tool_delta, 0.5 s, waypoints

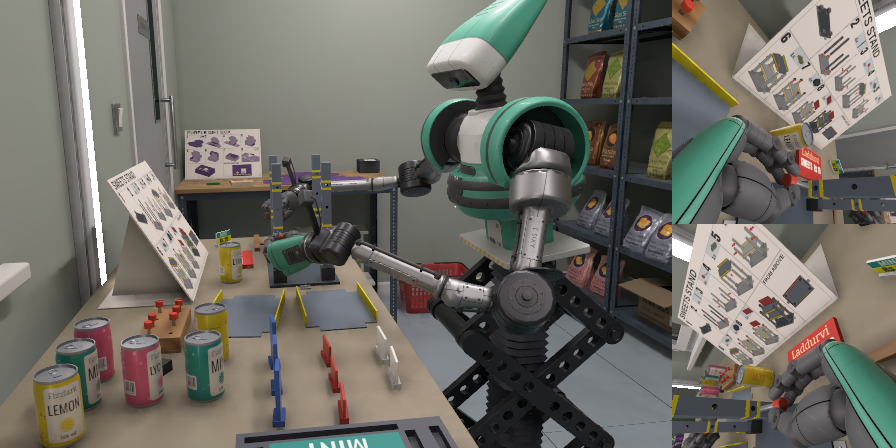R -168 284 1588, 14 -1 -99, -90 42 -13, 6, tips 15 36 124, 24 55 125, 6 57 125, -10 43 56, -22 42 51. L -121 283 1229, -14 0 99, 90 -43 12, 5, tips 15 -35 124, 24 -55 126, 6 -55 126, -10 -43 56, -22 -42 51. Base. Camera 1229, 0 20 98, 100 2 0

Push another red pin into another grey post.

R507503515501489500494t500507498i499497499m501496499r500500500l501499501 L502498516500494500495t501493498i498506498m500502499r500500500l500500500
